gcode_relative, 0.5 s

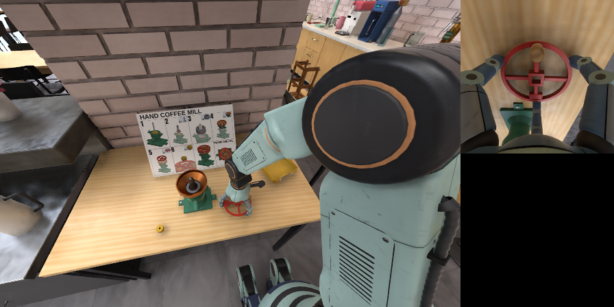R 328 120 21, 0 1 -100, -88 48 0, 113, tips 0 -66 148, 55 31 147, -56 31 147. Base. Camera 55 197 638, 66 -11 -74, -17 -99 0

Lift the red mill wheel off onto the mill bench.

G91 G1 X0.0 Y0.0 Z-9.0 A0.0 B0.0 C0.0 S98.5
M100 (thumb) 0.0 -10.9 -0.4
M100 (index) 17.5 8.2 1.4
M100 (middle) -17.8 9.8 0.8
